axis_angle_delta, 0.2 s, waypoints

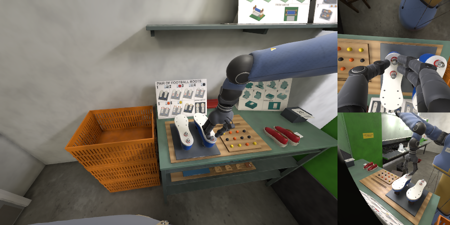R 588 -52 159, -1 0 -100, -49 87 0, 18, tips 0 -21 176, 15 18 177, -15 20 178. Base. Camera 136 27 639, 72 29 -64, 37 -93 0

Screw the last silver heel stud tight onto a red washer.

position: 0.1 0.0 0.1; rotation: 0.01 -0.01 1.00 24.1; gripper: 1.9; thumb: 0.0 -0.1 0.0; index: 0.0 0.1 0.0; middle: 0.0 0.0 0.0
base: 0.0 0.0 0.0
